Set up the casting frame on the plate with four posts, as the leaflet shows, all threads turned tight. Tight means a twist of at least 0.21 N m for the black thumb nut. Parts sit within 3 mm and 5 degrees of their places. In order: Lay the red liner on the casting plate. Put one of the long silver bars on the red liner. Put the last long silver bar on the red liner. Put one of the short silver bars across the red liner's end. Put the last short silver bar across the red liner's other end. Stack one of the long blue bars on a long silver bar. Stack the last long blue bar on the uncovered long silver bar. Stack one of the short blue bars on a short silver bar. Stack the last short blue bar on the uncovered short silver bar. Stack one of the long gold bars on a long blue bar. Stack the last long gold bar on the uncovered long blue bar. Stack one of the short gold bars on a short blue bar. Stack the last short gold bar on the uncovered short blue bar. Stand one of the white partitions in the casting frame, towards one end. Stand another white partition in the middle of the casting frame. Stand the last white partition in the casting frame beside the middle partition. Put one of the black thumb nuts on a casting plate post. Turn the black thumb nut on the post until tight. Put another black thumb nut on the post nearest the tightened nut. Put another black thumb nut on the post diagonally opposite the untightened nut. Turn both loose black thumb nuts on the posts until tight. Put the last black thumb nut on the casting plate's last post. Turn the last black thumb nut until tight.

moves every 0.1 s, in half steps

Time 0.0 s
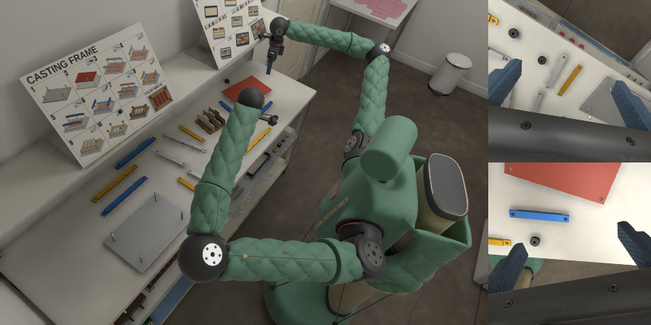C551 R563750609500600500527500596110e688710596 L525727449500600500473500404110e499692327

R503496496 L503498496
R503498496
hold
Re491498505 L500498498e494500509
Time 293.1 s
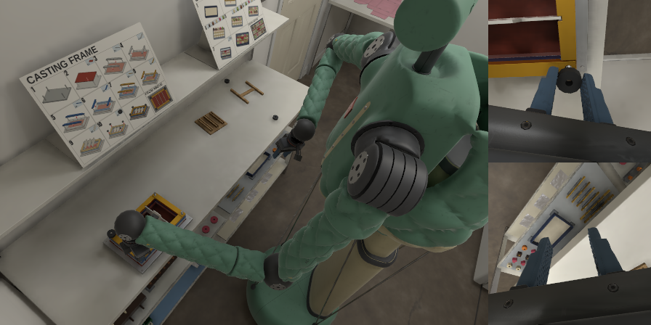C551 R571779485475596516409483462045e634699588 L442784365499600500564501423029e561768349

L506508503
L504508503
L502508502
L500508502
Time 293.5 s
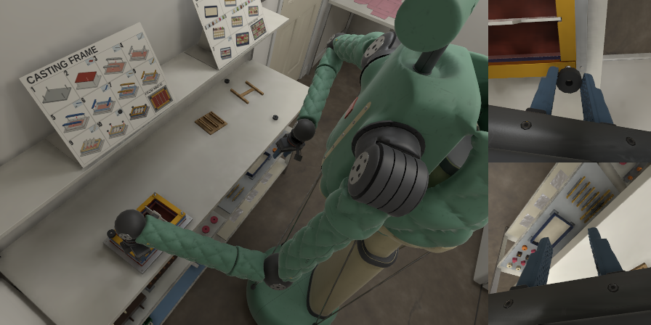C551 R571779485475596516409483462045e634699588 L442784366500600500564500423029e560768350

L498508502
L496508499
L496508497
L501508496
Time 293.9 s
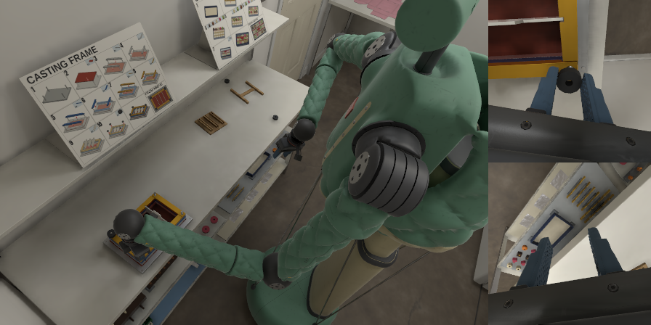C551 R571779485475596516409483462045e634699588 L441784366500600500564500423029e560768350

L505508495
hold
hold
hold
L505504497
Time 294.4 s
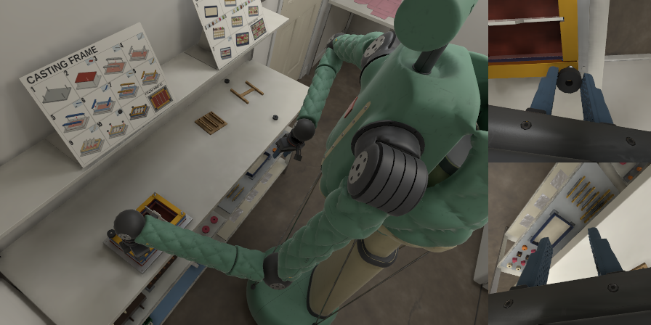C551 R571779485475596516409483462045e634699588 L441784366500600500564501423029e560768350

L505498497
L503492496
L503486496
hold
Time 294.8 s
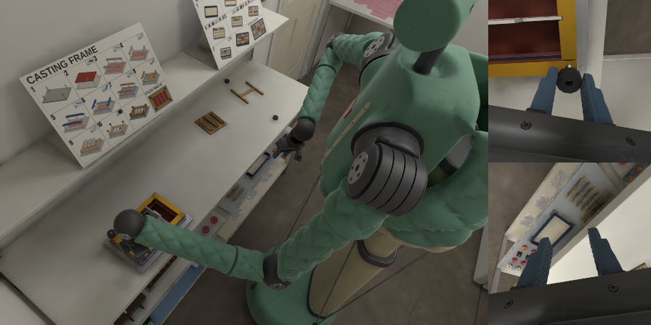C551 R571779485475596516409483462045e634699588 L441783366500600500564500423029e560768350

hold
hold
L500498498
hold
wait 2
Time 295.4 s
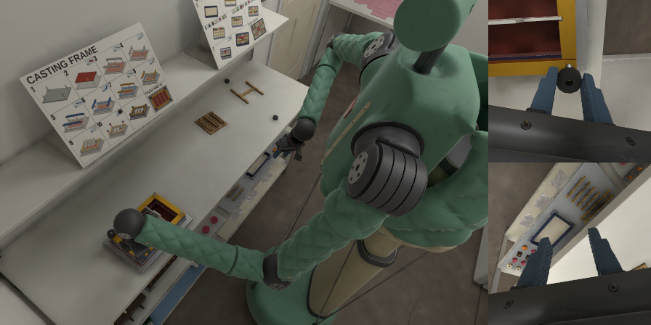C551 R571779485475596516409483462045e634699588 L441782366500600500564500423029e560768350

L500502498
L500504498
L502506498
L503508496
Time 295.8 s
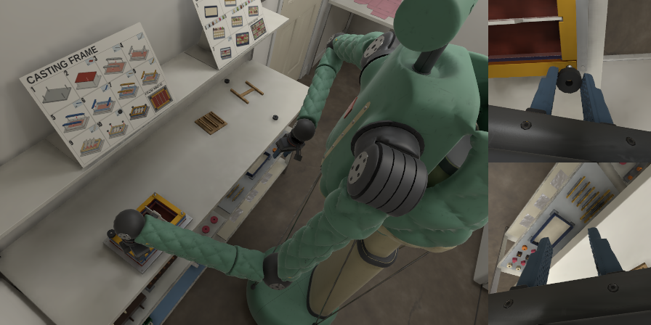C551 R571779485475596516409483462045e634699588 L441784366500600500564500423029e560768350

L501510496
L500508498
hold
hold
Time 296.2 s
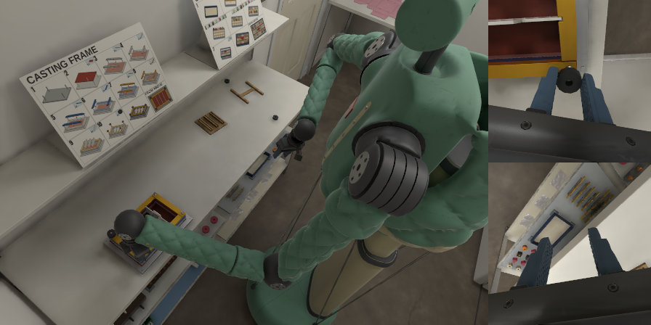C551 R571779485475596516409483462045e634699588 L441784366500600500564500423029e560768350

L498508498
L494506499
L494506497
L499506494
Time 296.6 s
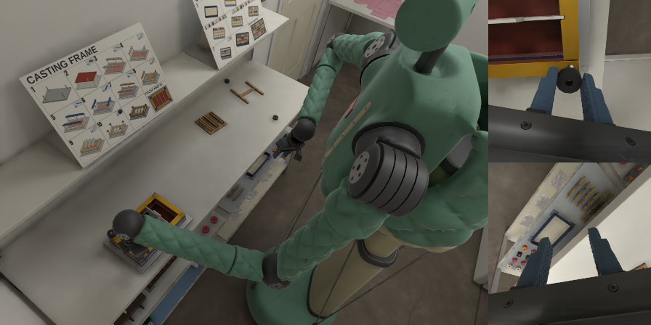C551 R571779485475596516409483462045e634699588 L441784366501600500564500423029e559767350

L504506490
L506506491
L509506493
L511506496
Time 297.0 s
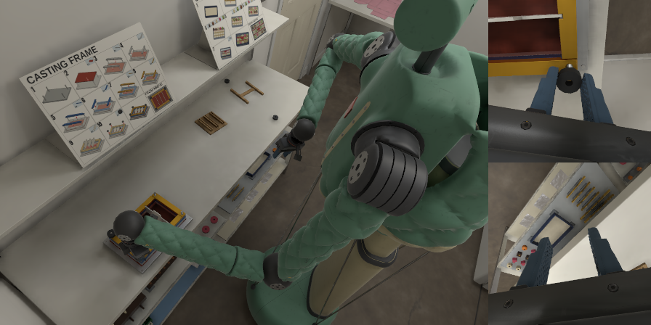C551 R571779485475596516409483462045e634699588 L441784365500600500564501423029e560768350

L511506498
L508506501
L506506503
L503506507
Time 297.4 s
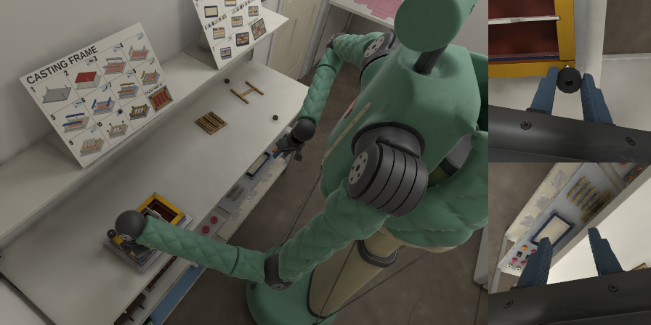C551 R571779485475596516409483462045e634699588 L442784365500600500564500423029e561768350

L501506506
L499506506
L498506502
L494504499
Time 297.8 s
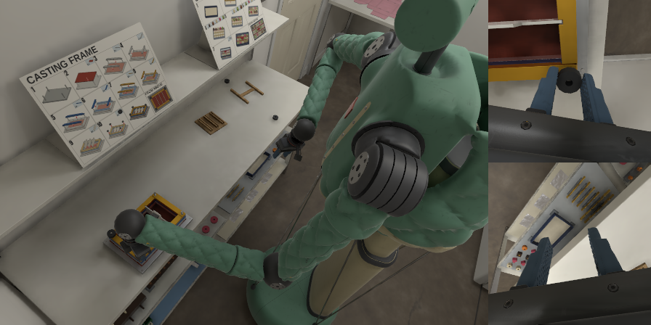C551 R571779485475596516409483462045e634699588 L442785366501600500564499423029e560768350

L493500495
hold
L495500493
L499500494
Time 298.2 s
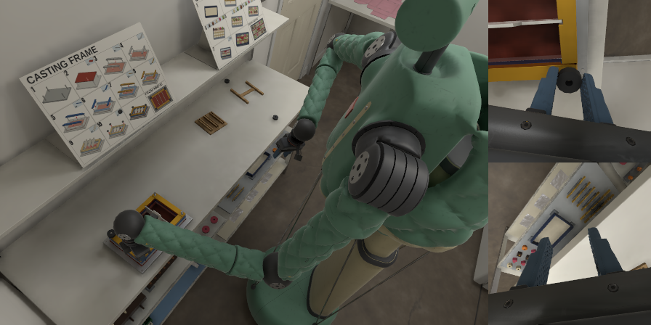C551 R571779485475596516409483462045e634699588 L442785366501600500564500423029e560768350

hold
hold
L499500494
hold
hold
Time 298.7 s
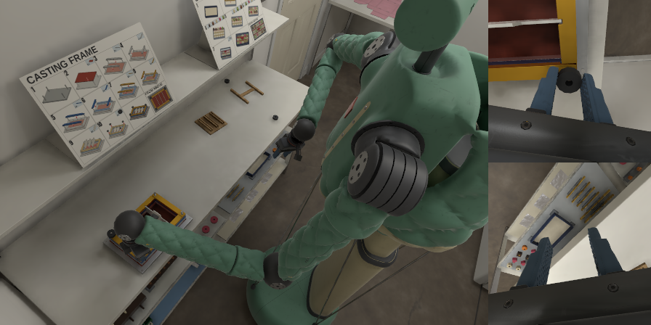C551 R571779485475596516409483462045e634699588 L442785366501600501564500423029e560768350

Re509504497
Re526512492
Re535516488
Re537516486
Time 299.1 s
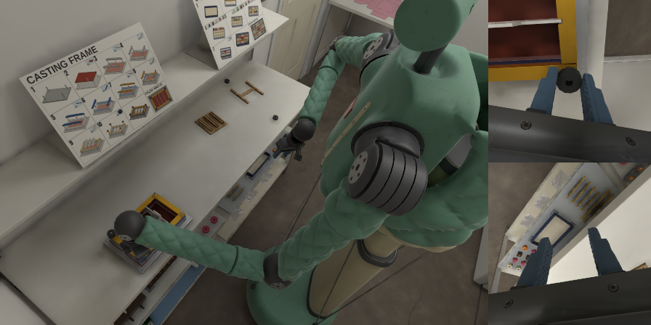C551 R571779485476596516409483462045e639702586 L442785366501600501564500423029e561768350

Re537518486
Re535518486
Re535518484
Re538518482
